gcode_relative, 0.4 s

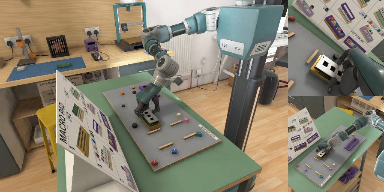R 568 41 37, 4 3 -100, 100 4 4, 23, tips 17 21 106, 17 73 107, 7 45 64, -10 42 57, -22 41 52. Base. Camera 846 636 501, -36 -80 -49, -90 44 -6

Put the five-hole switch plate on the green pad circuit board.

G91 G1 X0.2 Y0.2 Z-5.7 A0.0 B0.0 C0.0 S7.9
